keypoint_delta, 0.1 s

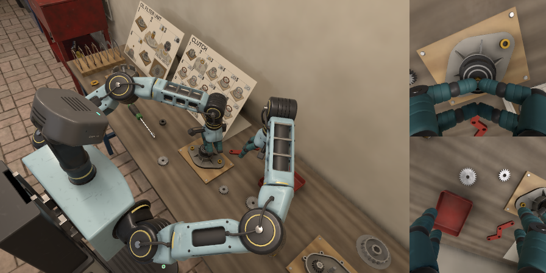R 220 670 477, 0 100 0, -88 0 48, 112, tips 19 -66 131, 19 66 131, -19 66 131, -19 -66 131. L 62 782 604, -1 100 0, -26 -1 97, 1, tips 19 8 108, 19 -8 108, -19 -6 108, -19 6 107. Base. Camera 850, 4 76 65, 100 -5 0

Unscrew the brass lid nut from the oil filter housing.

R500500500500500500500500500t500500500i500500500m500500500r500500500 L496502508496499491506499506t500495497i500507496m500506496r500494496 B500500500
